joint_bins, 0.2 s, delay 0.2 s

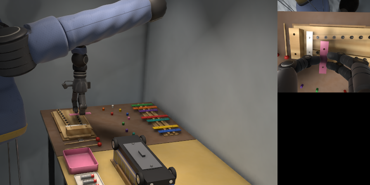R joints 106 15 -115 120 -68 7 131, 568 10 69, -5 -8 -100, 47 88 -9, 15, tips 0 -20 159, 15 18 161, -15 18 161. Torso joints 649. Base. Camera -525 -1239 719, 74 60 -31, 65 -76 6

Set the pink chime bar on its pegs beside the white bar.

126 129 128 135 128 123 134 1 128 128 128 128 128 128 128 128 128 128 128 128 128
